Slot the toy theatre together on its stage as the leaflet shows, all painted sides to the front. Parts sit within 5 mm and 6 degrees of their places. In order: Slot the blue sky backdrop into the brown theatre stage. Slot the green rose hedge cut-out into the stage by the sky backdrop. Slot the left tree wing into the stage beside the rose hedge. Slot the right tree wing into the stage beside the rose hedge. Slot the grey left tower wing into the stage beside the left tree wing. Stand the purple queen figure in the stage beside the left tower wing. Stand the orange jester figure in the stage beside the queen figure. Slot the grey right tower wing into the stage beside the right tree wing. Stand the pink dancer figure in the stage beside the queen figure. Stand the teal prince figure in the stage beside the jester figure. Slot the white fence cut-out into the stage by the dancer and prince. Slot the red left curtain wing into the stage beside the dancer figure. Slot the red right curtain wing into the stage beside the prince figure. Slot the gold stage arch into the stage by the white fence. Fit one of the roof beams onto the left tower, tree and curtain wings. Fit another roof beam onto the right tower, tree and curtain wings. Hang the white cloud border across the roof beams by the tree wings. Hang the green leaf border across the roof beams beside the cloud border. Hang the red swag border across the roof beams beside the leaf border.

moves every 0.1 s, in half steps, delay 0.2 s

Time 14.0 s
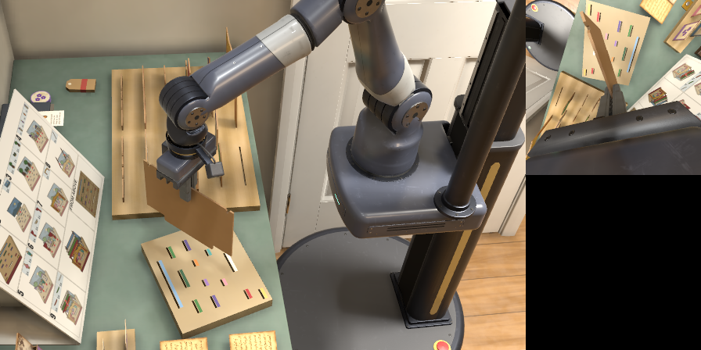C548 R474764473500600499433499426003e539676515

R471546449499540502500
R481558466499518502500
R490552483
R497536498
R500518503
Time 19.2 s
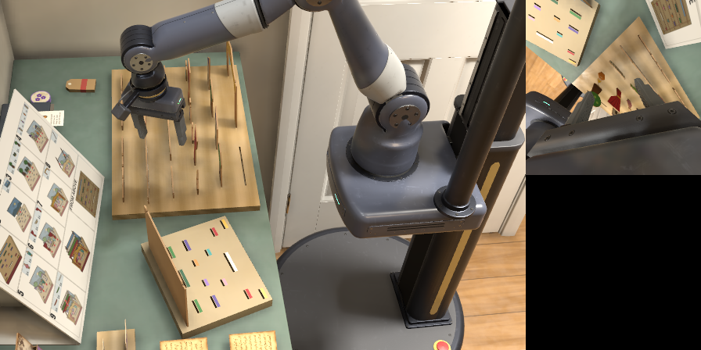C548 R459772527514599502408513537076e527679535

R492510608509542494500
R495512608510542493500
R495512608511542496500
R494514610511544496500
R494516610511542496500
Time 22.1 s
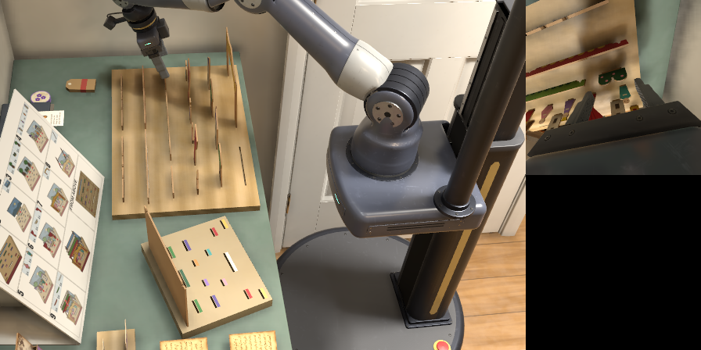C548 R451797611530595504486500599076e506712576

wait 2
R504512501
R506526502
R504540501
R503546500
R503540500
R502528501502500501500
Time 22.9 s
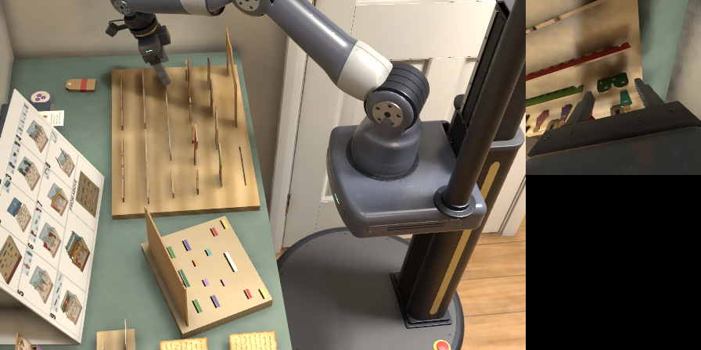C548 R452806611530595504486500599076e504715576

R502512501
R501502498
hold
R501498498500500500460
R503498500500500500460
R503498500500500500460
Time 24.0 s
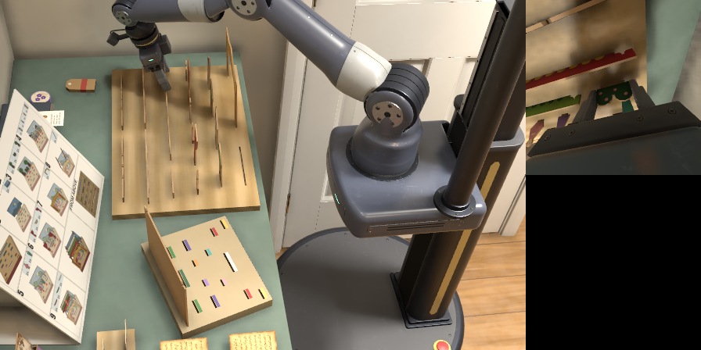C548 R452809611530595504486500599059e504717577

hold
R503498500
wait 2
R501484498
R501468496
R503452480499498502500
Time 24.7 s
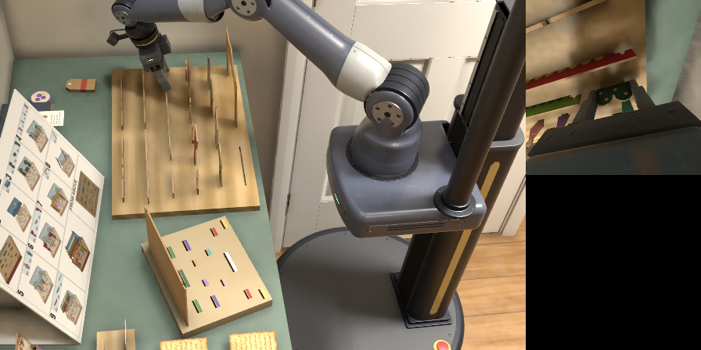C548 R452808611530595504486500599059e504717577

R505442459499494502500
R505444432493480502500
R507454410486464505500
R507466403482450507500
R508474409481440509500
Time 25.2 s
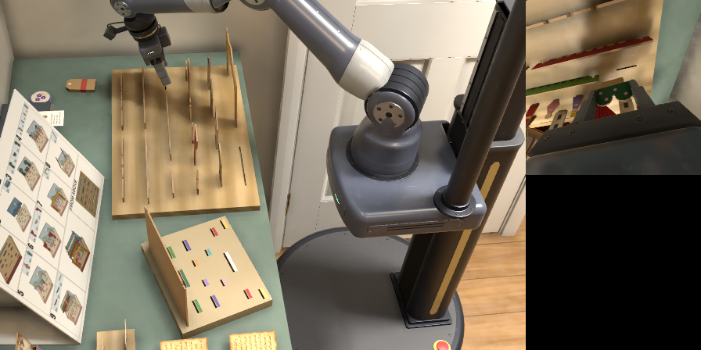C548 R453795597527596504471504596059e509703568

R508480409480436510500
R507482410480436510500
R508486409482434511500
R509488410483434513500
R510488413486434512500
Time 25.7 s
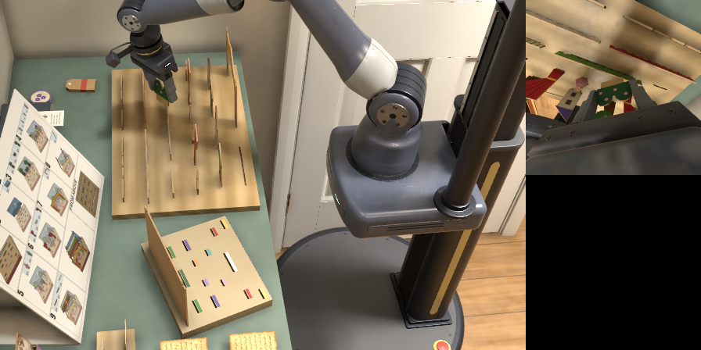C548 R454791575518598501426513566059e514692558

R511490411487434510500
R512490410489432512500
R511492411489434514500
R514492411492434514500
R514492411492432514500
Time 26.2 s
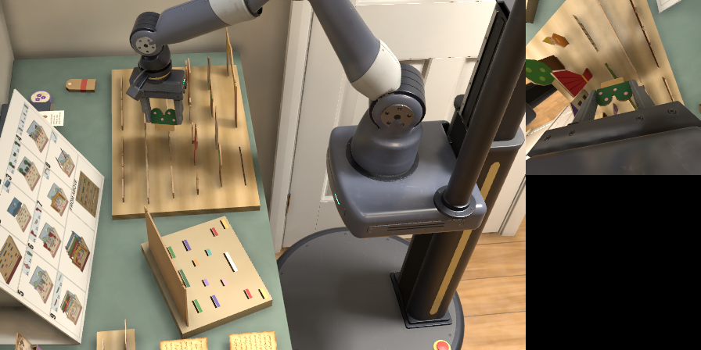C548 R457788547506600497400506501059e524681545

R514492411495432514500
R516494415497434515500
R516494415497434515500
R517496413498432516500
R518496411501432516500
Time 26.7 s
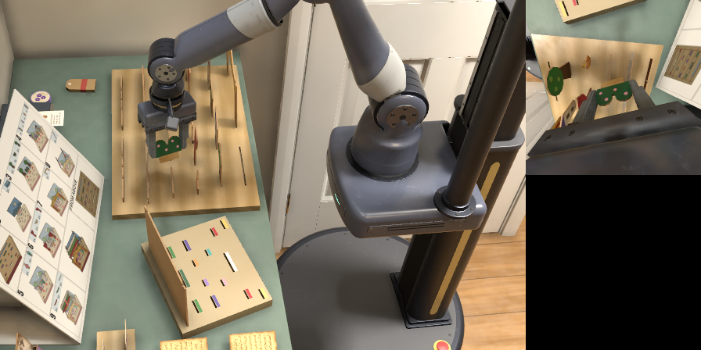C548 R461787526496600494416494446059e530677537

R518498411503434517500
R517498413503434517500
R517500413504434518500
R517502413506434519500
R517504413509434519500
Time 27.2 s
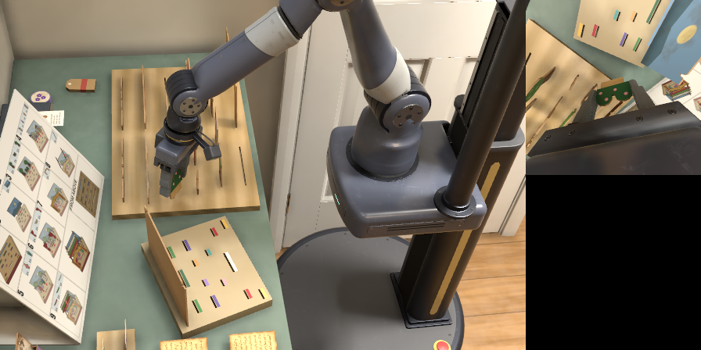C548 R466786501485598491466486407059e536674528

R514508413509436519500
R514514411511436518500
R513522408510444517500
R512532410508456513500
R510550426506472509500
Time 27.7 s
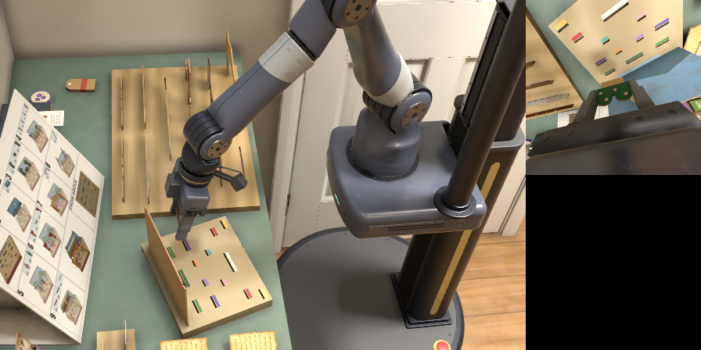C548 R470789476475596488528495404059e539675518

R507558450
R503550475
R502538494
R503518502
R502504504
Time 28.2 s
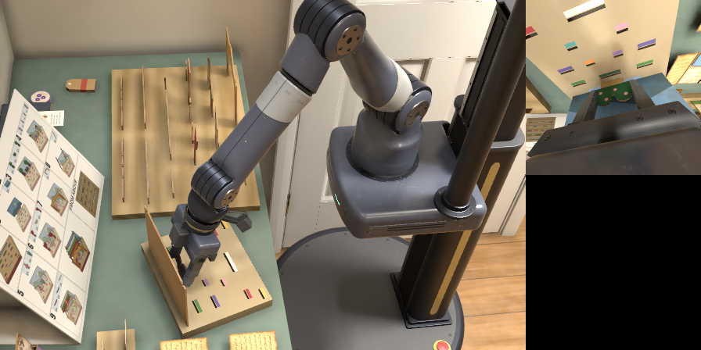C548 R472803461472595486544500410059e533684505

hold
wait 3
R500498503
R501498506
hold
hold
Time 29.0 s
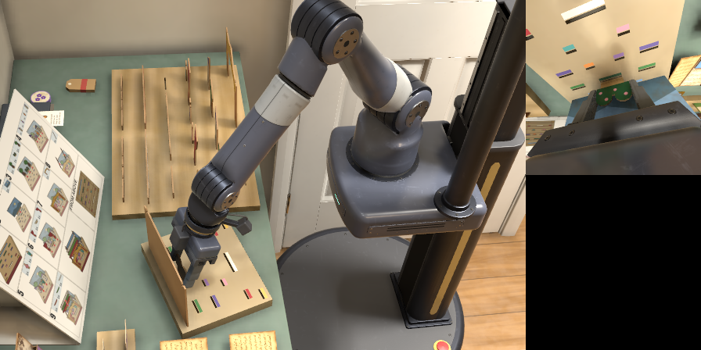C548 R472804462472595486544500410059e533684505

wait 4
R499500502500498500500
R499502502
R502506501
R502510501
R502514501
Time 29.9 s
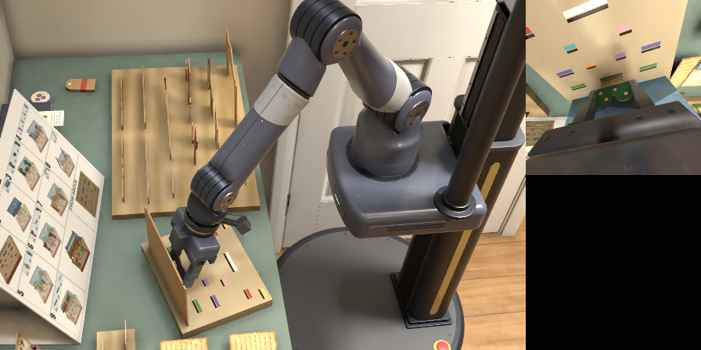C548 R472804462472595486544500410059e532685505

R500516503
R500514503
R500510503
R502506501
hold
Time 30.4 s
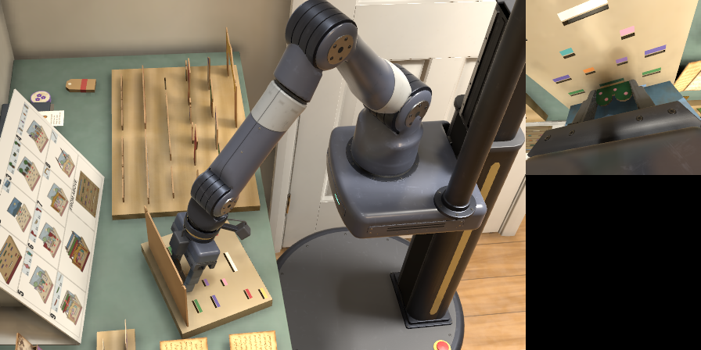C548 R472809462472595486544500410059e530687503

hold
R500498503500500500514
R500496503
hold
R502494501
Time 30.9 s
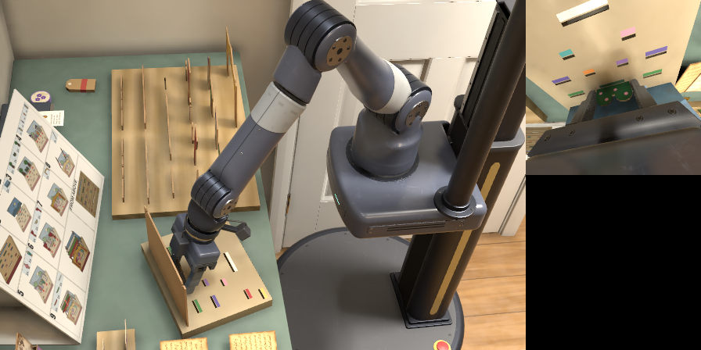C548 R472809462472595486544500410072e530687503

R502480501
R502462504500500500460
R501440518500500500460
R503426537500498500460
R505428561503492500461
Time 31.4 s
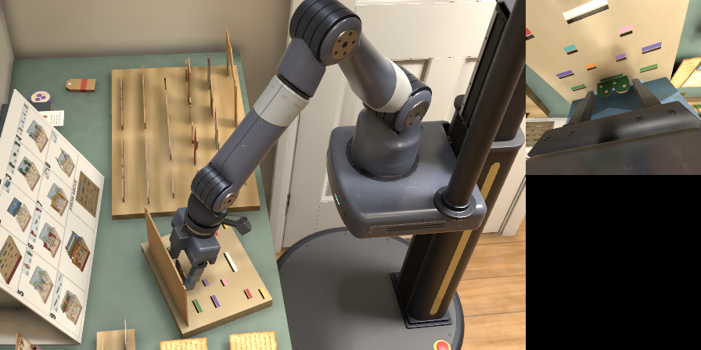C548 R472803462472595486545500410066e532685504

R507440582507484498500
R506452596510476497500
R508460600511470496500
R510466602511468496500
R509468606512466497500
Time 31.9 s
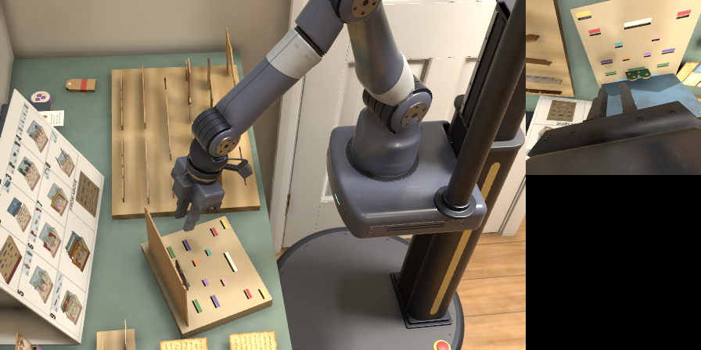C548 R473786485476596487559504420022e543672522

R509472606512466497500
R510476604511466496500
R510478604511466496500
R510478604512466494500
R510480607512466494500
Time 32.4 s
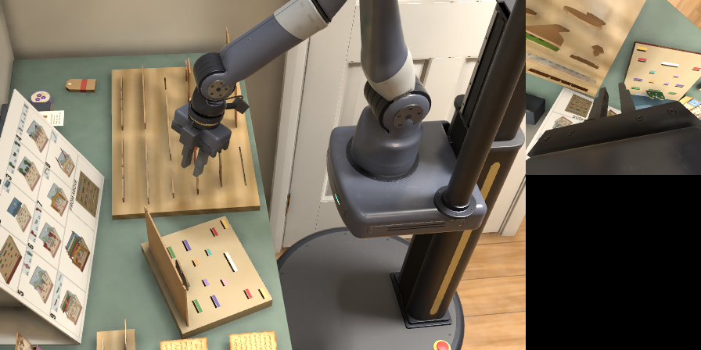C548 R475778514483598491582509443022e549668534

R512482606509466494500
R513484607509466494500
R512484608509466494500
R510486607509464494500
R510488607508464493500
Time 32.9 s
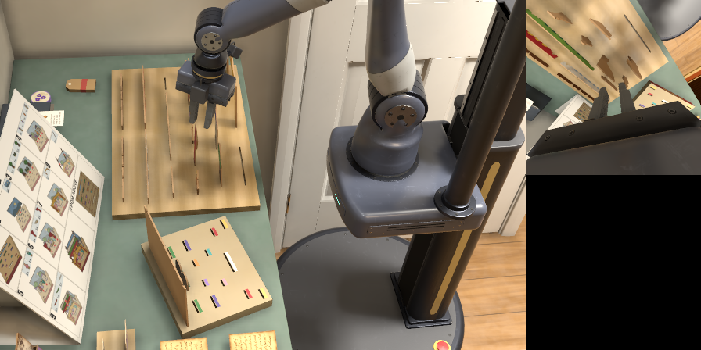C548 R478774540489599494595508470022e552666541

R513492607508464493500
R513496607508466493500
R512502608506468492500
R510510602505472494500
R508526583505482496500
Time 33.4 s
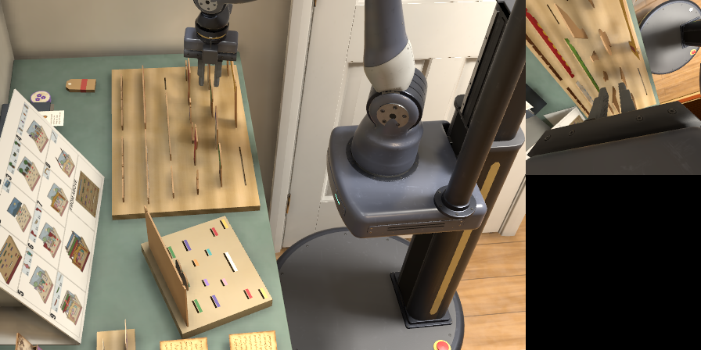C548 R481772572498600498600502505022e550668551

R506538559
R502540531
R501534508500500500500
R501518498
hold
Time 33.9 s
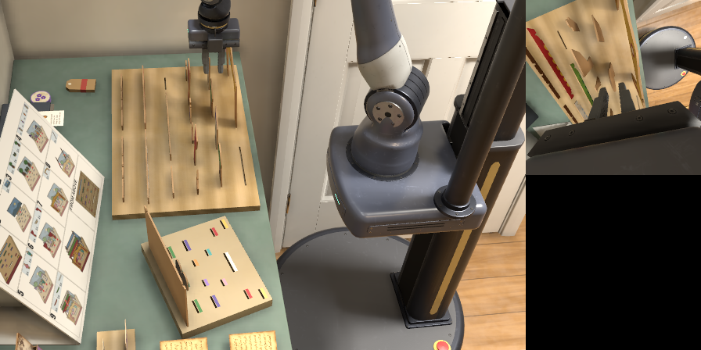C548 R482781586500600500599500514022e544671558

hold
R502500501
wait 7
R500500497
hold
hold
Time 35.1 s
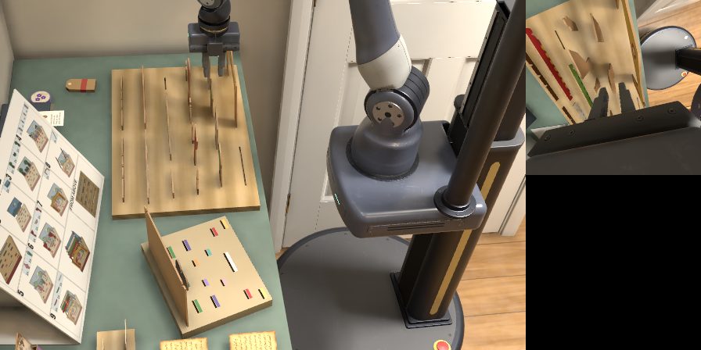C548 R482781586500600500599500514022e544671558

hold
R501510498
R500522497
R500536497
R498542499
R500536500
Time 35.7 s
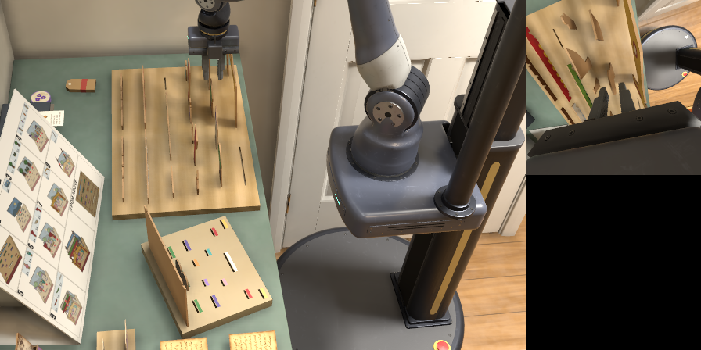C548 R482784585500600500599500514022e542672558

R500526500
R502512501
hold
hold
R501500498500500500478
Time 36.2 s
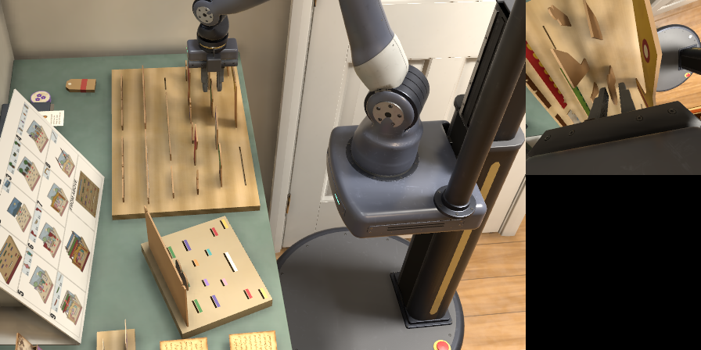C548 R482792585500600500599500514022e537675560

hold
hold
hold
hold
hold
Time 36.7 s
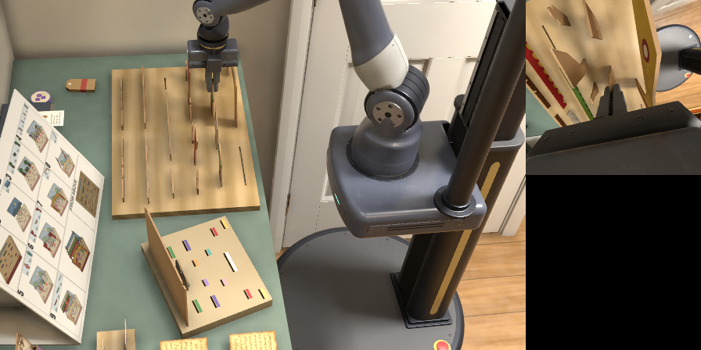C548 R482792585500600500599500514003e537675560

R500484500
R500466500
R501440496
R500418490
R501404476500502500500
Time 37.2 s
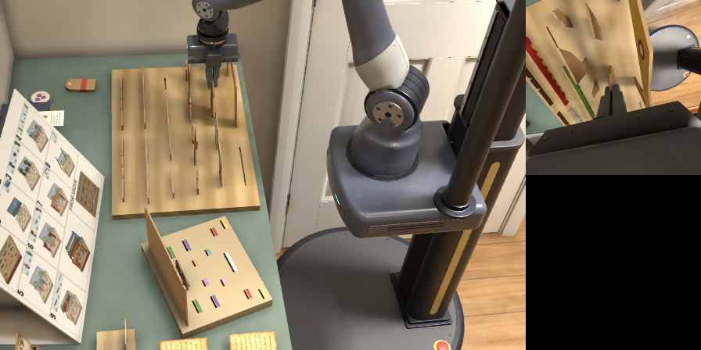C548 R482787585500600500599500514002e539674559

R502402457500508500500
R500414436500520500500
R501430418500536500500
R500450406498554499500
R500468398498564499500
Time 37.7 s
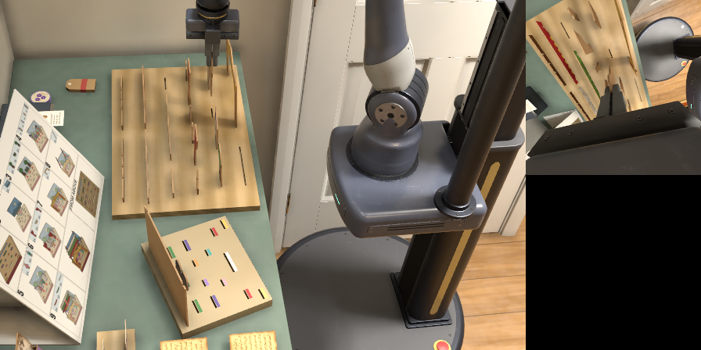C548 R482761571499600501600501498002e555666549

R499484397498568499500
R498494394499572502500
R497502396499572502500
R497506396498570499500
R496512395498570499500
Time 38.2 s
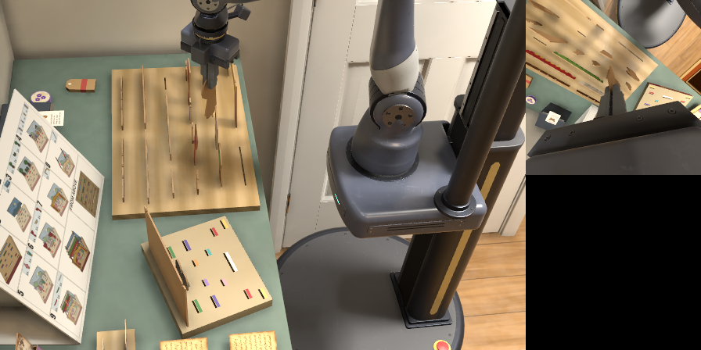C548 R482757542499600501579501438002e560664541

R494514396499572502500
R494516396499572502500
R494516396497572500500
R494518396497570500500
R494518396498572499500
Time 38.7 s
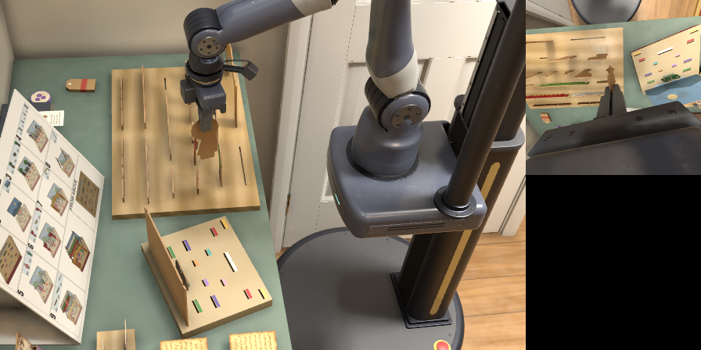C548 R481760513499600500523500403002e555666534

R494518396500572500500
R496520395499572502500
R497522396499570502500
R498522399497570500500
R497526396497572500500
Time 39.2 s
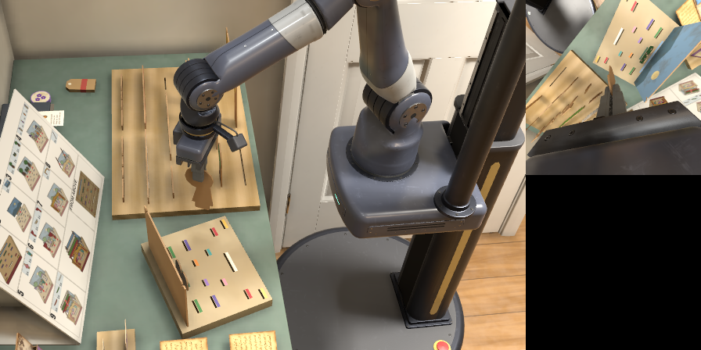C548 R480766484499600500458500409002e546671522

R499530397499570502500
R500536398500564500500
R501540404498554499500
R501550418497536500500
R502556437499516502500
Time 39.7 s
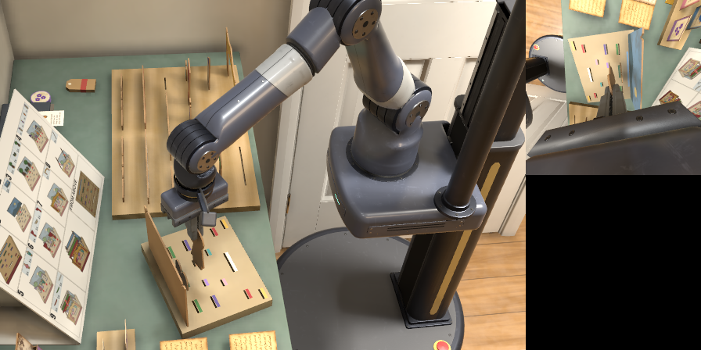C548 R480774459500600500416500445002e540678509

R502550467
R500536490
R500518503
hold
hold
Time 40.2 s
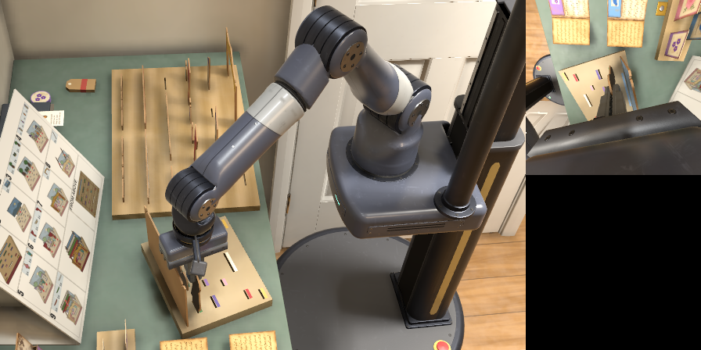C548 R480787447500600500410500455002e534687498

hold
hold
hold
R501498506
hold
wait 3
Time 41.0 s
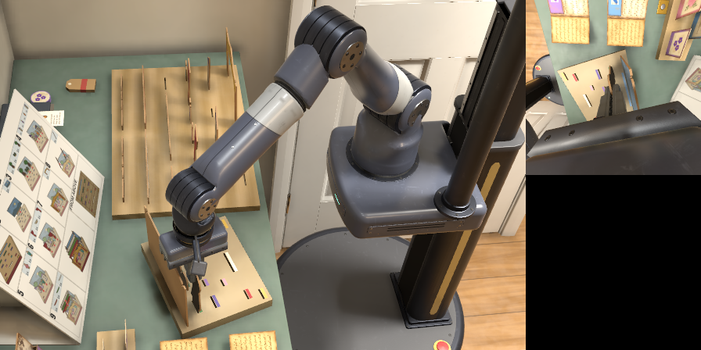C548 R480787447500600500411500455002e534687499

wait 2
R500498503500502500505
R499502504500504500500
R499506504
R500510503
R502512501
R502514501
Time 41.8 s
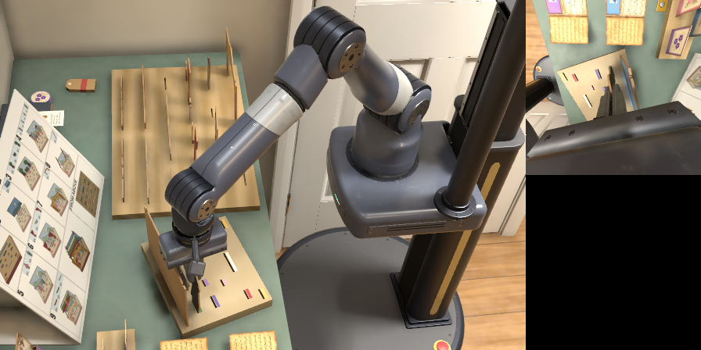C548 R480787448500600500410500457003e534687498

R500514503
R500512503
hold
hold
hold
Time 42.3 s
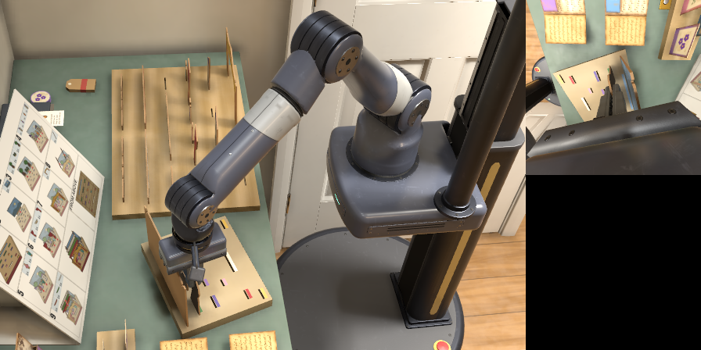C548 R480791448500600500410500457003e533689497

R502498501500500500514
R502496501
hold
R500494503
R502478504
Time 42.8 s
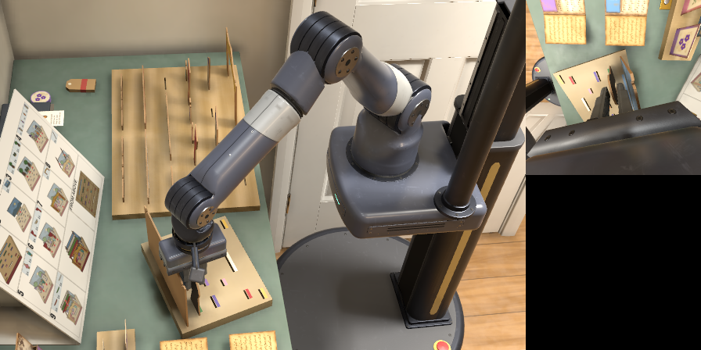C548 R480791447500600500410500457017e533689497

R502458507499500502506
R504438525
R508428550500502500500
R510436577500506500500
R513452594500510500500
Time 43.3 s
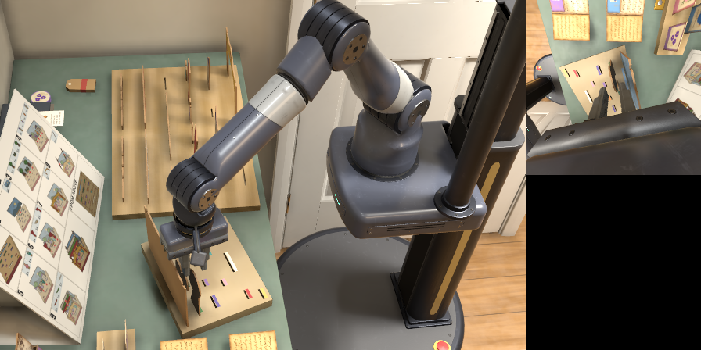C548 R480781451499600500410499457023e535685501

R514466605501512498500
R515474611501514498500
R514482612500514500500
R515488611500514500500
R515492611501512498500
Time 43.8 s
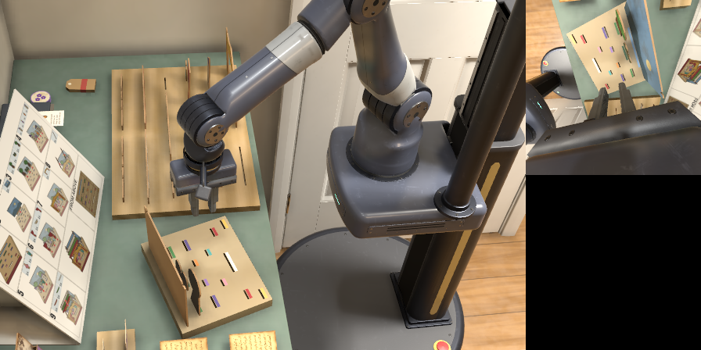C548 R483771478499600499406499467023e545673517

R514494612503512500500
R515496611502514501500
R515500611500514500500
R515508611500514500500
R513518607503512500500
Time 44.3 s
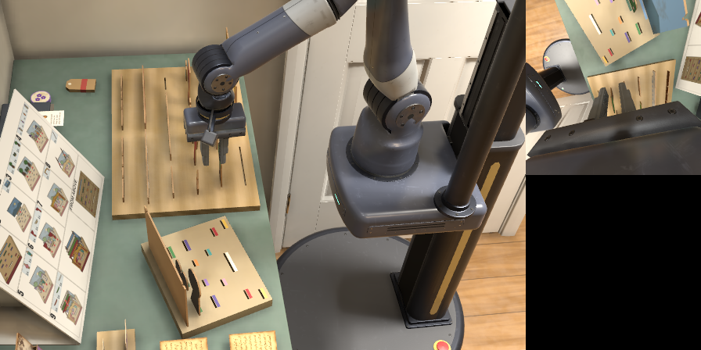C548 R487769511499600499402499480023e555666534

R510532587503508500500
R510544564
R505546536
R502536511
R500520500
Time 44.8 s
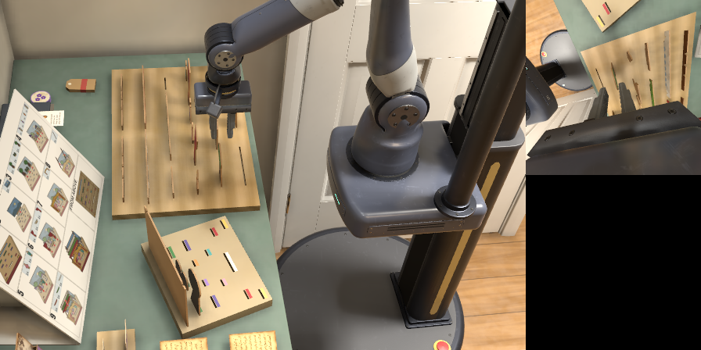C548 R489778532500600500401500487023e554666539

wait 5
R500500500
hold
hold
hold
hold
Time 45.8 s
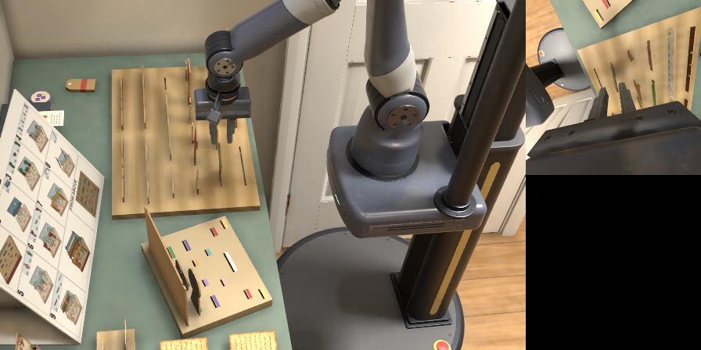C548 R489781532500600500401500486023e552666538

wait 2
R503512500
R503524500499500502500
R500536500
R500542500
R502538501
R502526501
R502512501
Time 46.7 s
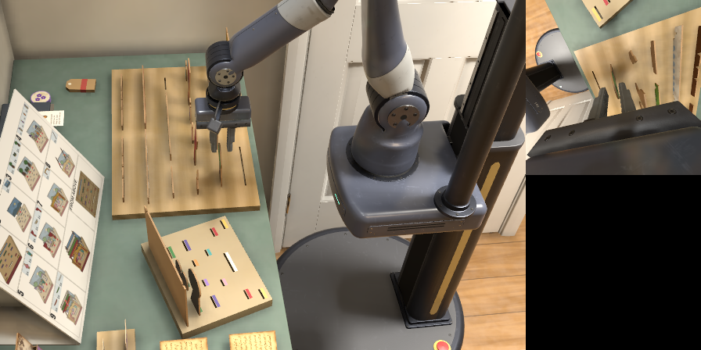C548 R489790531499600500401499486023e546669538

hold
hold
R500500500500500500478
hold
hold
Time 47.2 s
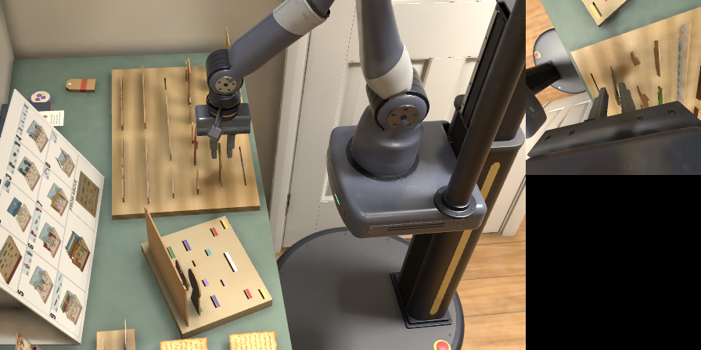C548 R489792531499600500401499486022e545669538

hold
hold
hold
R502486501
R500470500
R498450489500496500500
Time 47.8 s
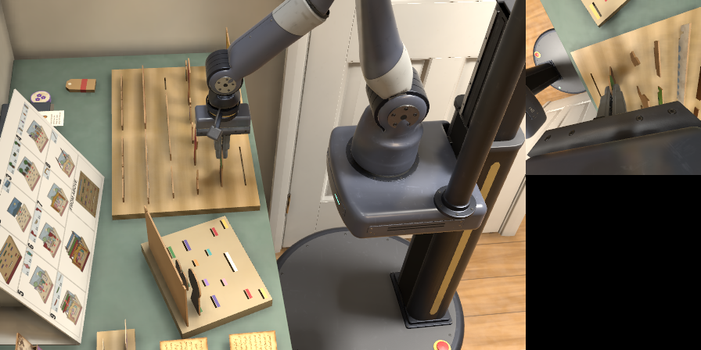C548 R489792531499600500401499486002e544669537

R498440476500488500500
R497448468500466500500
R496464462500446500500
R493476462500436500500
R493482465498432499500
